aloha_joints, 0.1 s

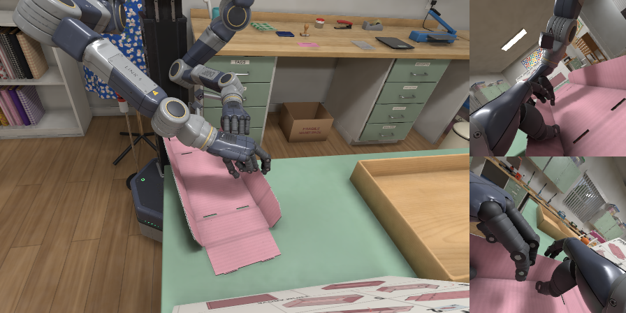R joints 19 100 -128 72 29 17 76, 601 39 846, 19 36 -91, 42 81 41, 57, tips 15 11 125, 24 83 125, 6 83 125, -10 40 66, -22 39 60. L joints -106 37 108 116 23 -39 -57, 499 27 845, 63 -23 -74, -70 24 -67, 57, tips 15 -11 124, 24 -83 125, 7 -83 125, -10 -40 66, -22 -39 59. Torso joints 470. Base. Camera 1032 -237 1310, -68 36 -64, 41 91 8
[-1.858, 0.637, 1.887, 2.021, 0.395, -0.680, -1.001, 0.59, 0.015, -0.011, 0.124, 0.024, -0.083, 0.125, 0.007, -0.083, 0.125, -0.010, -0.040, 0.066, -0.022, -0.039, 0.059, 0.323, 1.747, -2.238, 1.255, 0.501, 0.296, 1.322, 0.59, 0.015, 0.011, 0.125, 0.024, 0.083, 0.125, 0.006, 0.083, 0.125, -0.010, 0.040, 0.066, -0.022, 0.039, 0.060, 0.470, 0.000, 0.000, 0.000]

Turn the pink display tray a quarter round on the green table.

[-1.735, 0.585, 1.847, 2.011, 0.494, -0.826, -1.058, 0.60, 0.015, -0.011, 0.124, 0.024, -0.083, 0.125, 0.006, -0.082, 0.125, -0.010, -0.040, 0.067, -0.021, -0.039, 0.059, 0.332, 1.743, -2.233, 1.258, 0.512, 0.260, 1.325, 0.59, 0.015, 0.011, 0.125, 0.024, 0.083, 0.125, 0.006, 0.083, 0.125, -0.010, 0.040, 0.067, -0.021, 0.040, 0.060, 0.470, 0.000, 0.000, 0.000]
